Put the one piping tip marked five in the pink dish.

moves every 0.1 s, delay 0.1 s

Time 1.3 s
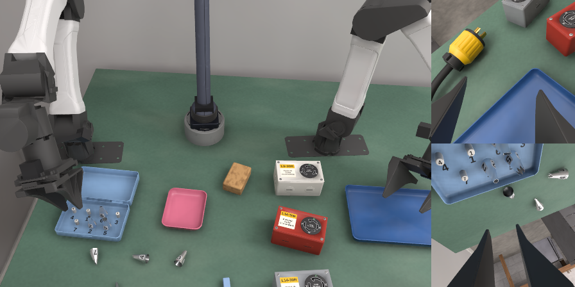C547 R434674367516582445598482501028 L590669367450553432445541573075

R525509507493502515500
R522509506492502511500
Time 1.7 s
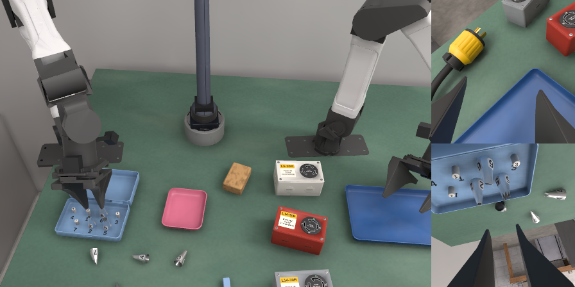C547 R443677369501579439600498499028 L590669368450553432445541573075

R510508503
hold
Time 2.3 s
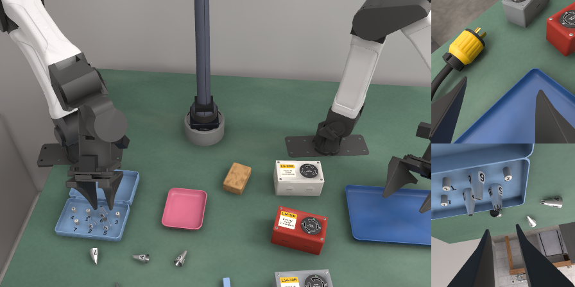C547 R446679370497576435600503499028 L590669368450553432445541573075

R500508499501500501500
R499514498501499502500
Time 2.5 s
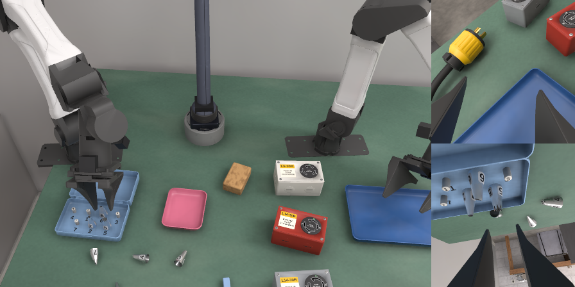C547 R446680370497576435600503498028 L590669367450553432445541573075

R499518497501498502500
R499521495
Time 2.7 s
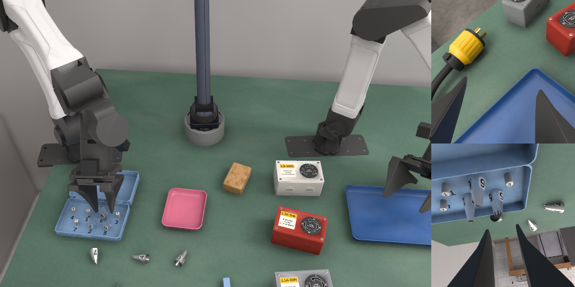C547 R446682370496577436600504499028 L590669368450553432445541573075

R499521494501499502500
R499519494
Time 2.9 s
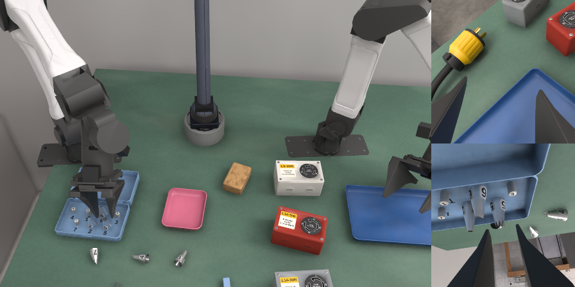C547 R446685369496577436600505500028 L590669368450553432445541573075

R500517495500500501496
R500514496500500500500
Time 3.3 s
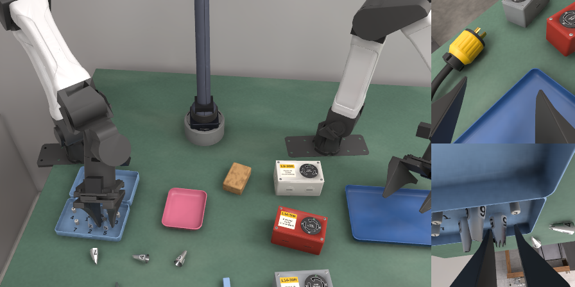C547 R446691367495577436600506500024 L590669368450553432445541573075

hold
hold
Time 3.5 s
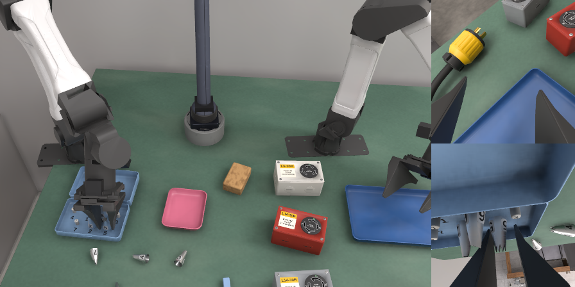C547 R446692367496577436600506500024 L590669368450553432445541573075

R499502500501500500496
hold
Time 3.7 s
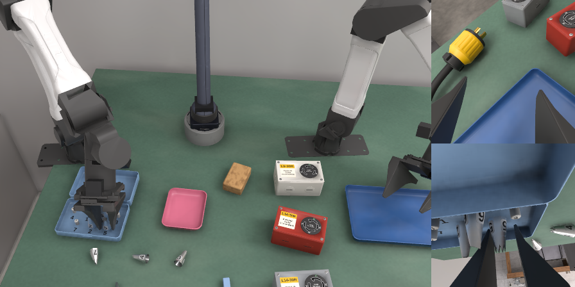C547 R446692367496577436600506500024 L590669368450553432445541573075

R499501500500500500496
R500501500
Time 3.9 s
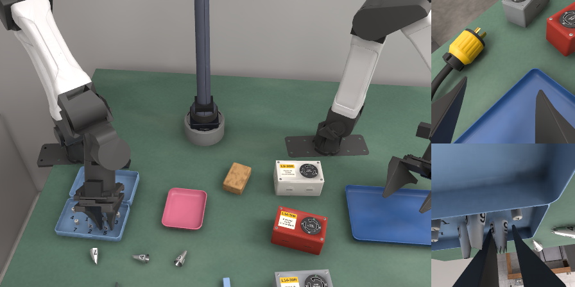C547 R446692367495577437600506500020 L590669368450553432445541573075

R500501500500500500496
hold
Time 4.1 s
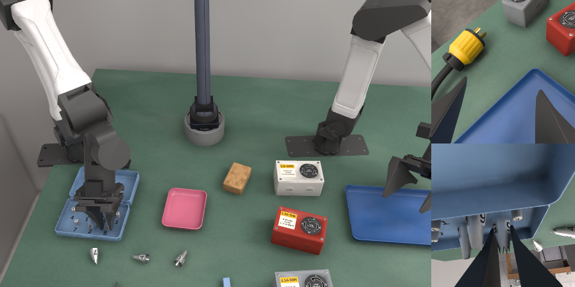C547 R446692367496577436600506500017 L590669368450553432445541573075

R499500500500500500496
hold
hold
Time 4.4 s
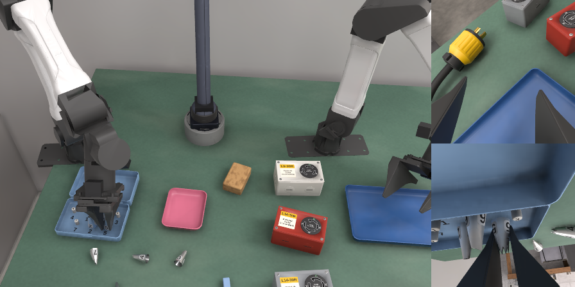C547 R446692367495577437600506500014 L590669368450553432445541573075

R500498500
R500494500
R500488500
R500480499
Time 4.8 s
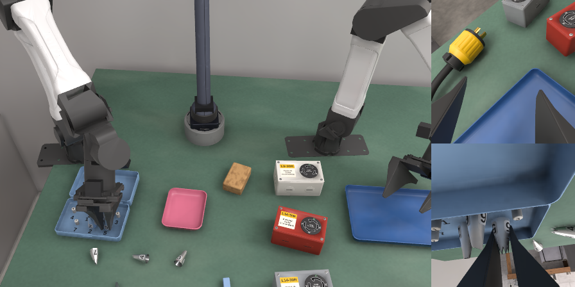C547 R446692367495577437600506500014 L590669368450553432445541573075

R501475499
R501472500
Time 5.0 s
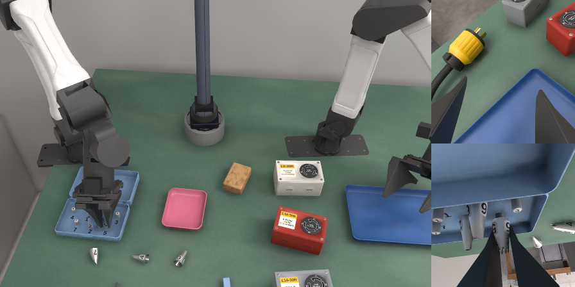C547 R445690367495577437600506500014 L590669368450553432445541573075

R500477500
hold
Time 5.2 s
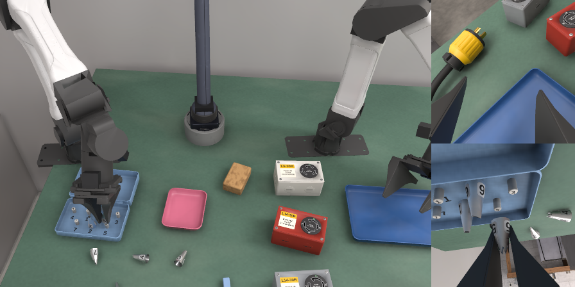C547 R446684367496577437600506500014 L590669368450553432445541573075

hold
R501497500
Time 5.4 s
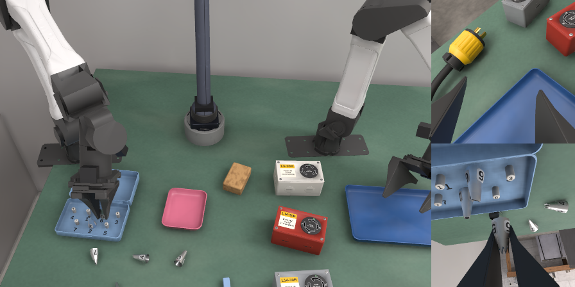C547 R446682367495577437600506500014 L590669368450553432445541573075

hold
R505495500500498500500
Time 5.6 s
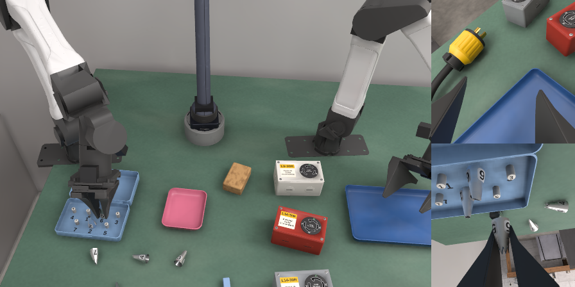C547 R446681367495577437600506500014 L590669368450553432445541573075

R512491502500495500500
R524488505500491500500
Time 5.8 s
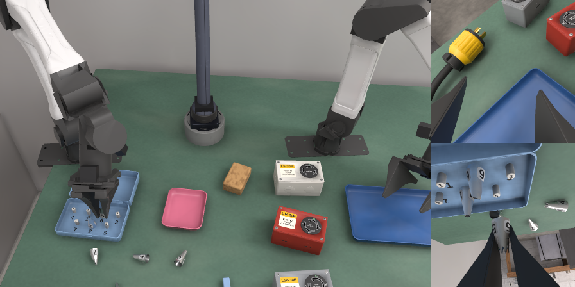C547 R446681367496577437600506501014 L590669368450553432445541573075

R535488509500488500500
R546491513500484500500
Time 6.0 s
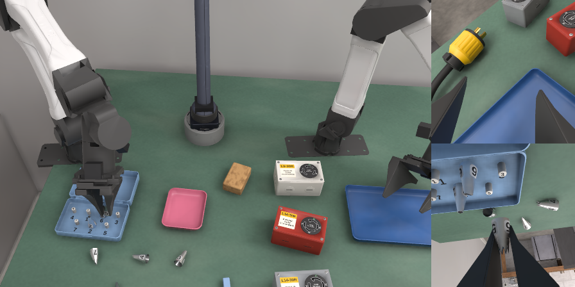C547 R448680367498577437600506504014 L590669368450553432445541573075

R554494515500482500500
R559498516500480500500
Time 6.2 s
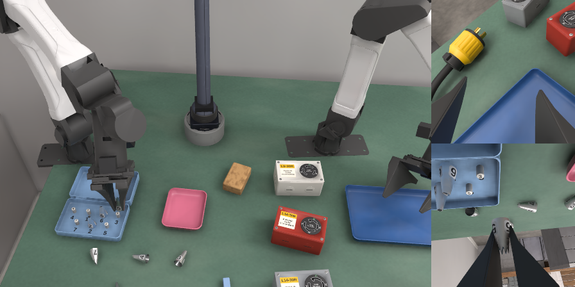C547 R457677370505577437599506514014 L590669368450553432445541573075

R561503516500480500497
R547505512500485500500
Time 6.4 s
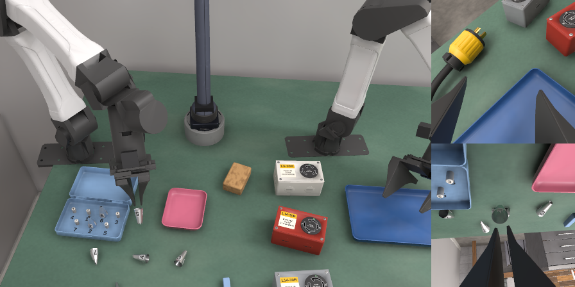C547 R464677372510577437597506523010 L590669368450553432445541573075

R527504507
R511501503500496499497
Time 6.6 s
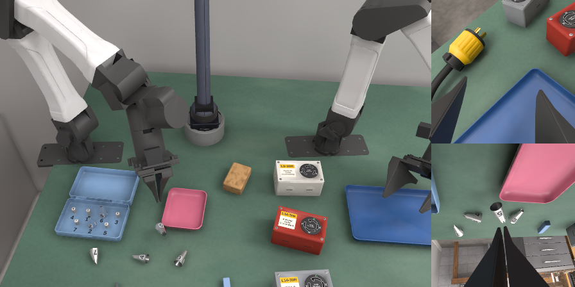C547 R476678375518577440593506536003 L590669368450553432445541573075

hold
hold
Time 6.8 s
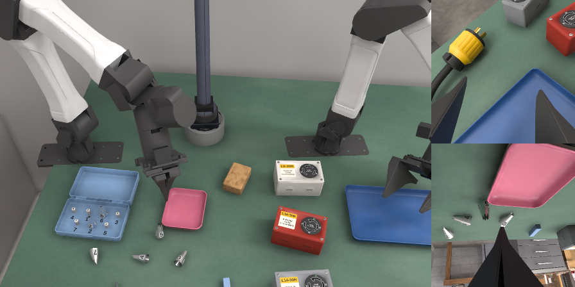C547 R478678375520578440592506538000 L590669368450553432445541573075

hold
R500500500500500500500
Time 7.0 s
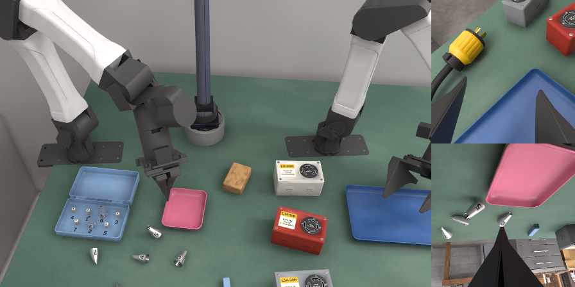C547 R478678376521577440592505539000 L590669368450553432445541573075

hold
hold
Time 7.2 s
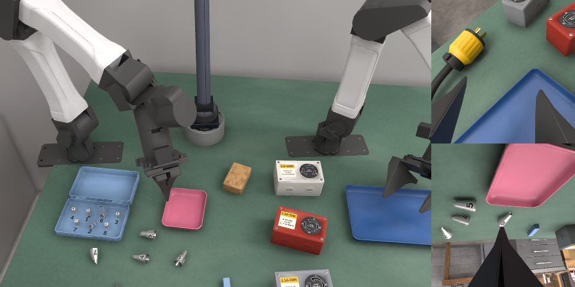C547 R478678375520577440592505538000 L590669367450553432445541573075

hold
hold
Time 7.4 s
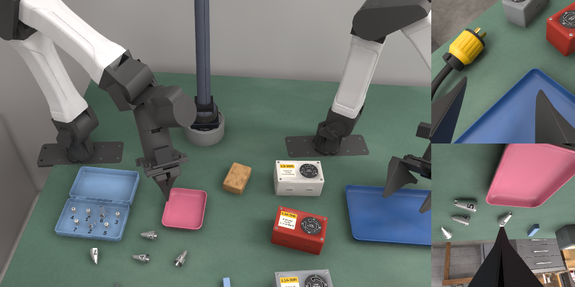C547 R478678376520577440592505538000 L590669368450553432445541573075

R499500499500497500532
R497499497500493501500
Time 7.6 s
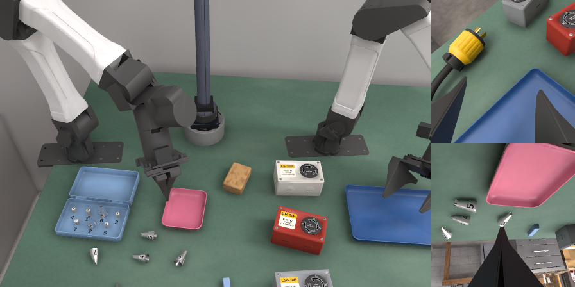C547 R478678376520577440592505539000 L590669368450553432445541573075

R495499496501488501500
R492498494501485501500
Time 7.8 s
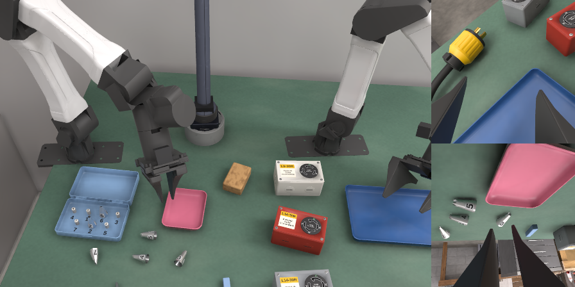C547 R478678375522578441591506541030 L590669368450553432445541573075

R491498492502482502500
R490498491502480502500
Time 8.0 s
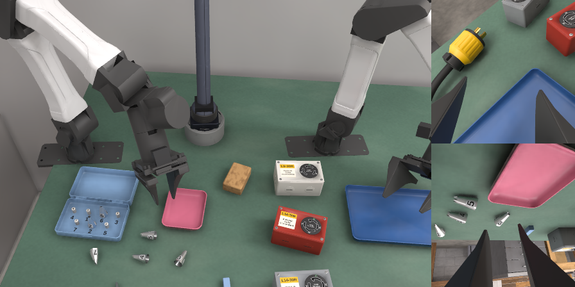C547 R477678375525578443588506547032 L590669368450553432445541573075

R490499491502479502500
R489499491502478502500
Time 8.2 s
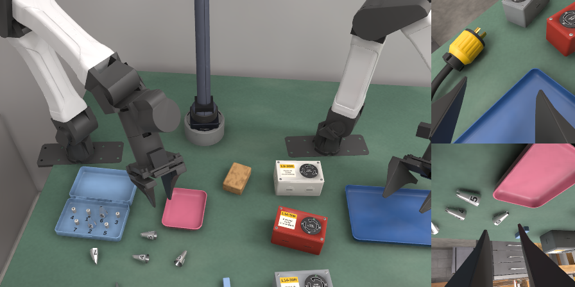C547 R475677373531579448581507559032 L590669368450553432445541573075

R489499491502478502500
R489499491502478502500
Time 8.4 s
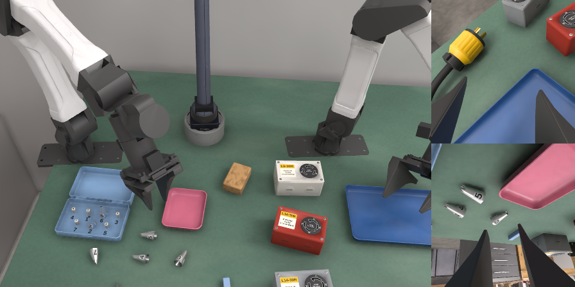C547 R473677371537580453573507569032 L590669368450553432445541573075

R489499490501478501500
R490499490501478501500
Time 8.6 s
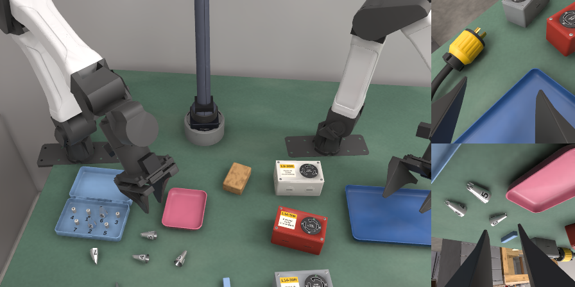C547 R472678370540582458565507576032 L590669368450553432445541573075

R489501490502478502500
R489503490502478502500
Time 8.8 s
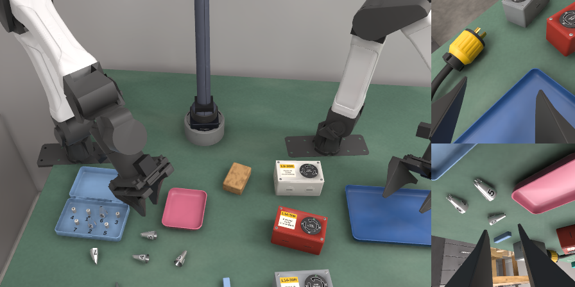C547 R470678369545582464555507583032 L590669368450553432445541573075

R491505491502480502500
R493507492502481502500
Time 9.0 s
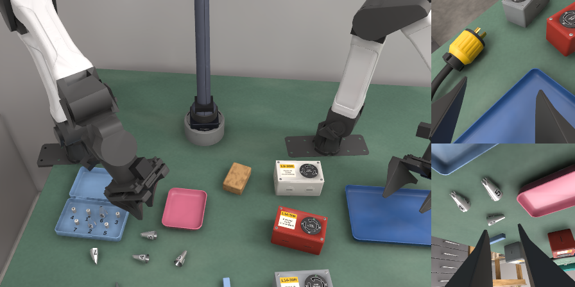C547 R468678366548583473540506591032 L590669368450553432445541573075

R496508494501484502500
R498509496501486502500
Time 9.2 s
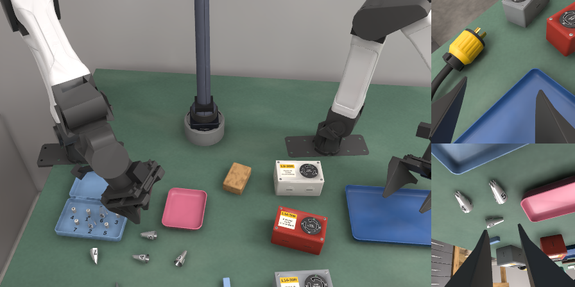C547 R466679365550584478532506594032 L590669368450553432445541573075

R500508498501490501500
R501506499
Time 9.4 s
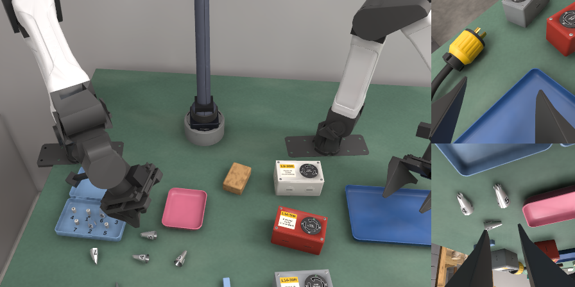C547 R466681365551585484521506598032 L590669368450553432445541573075

R500503499500497500500
R500501499
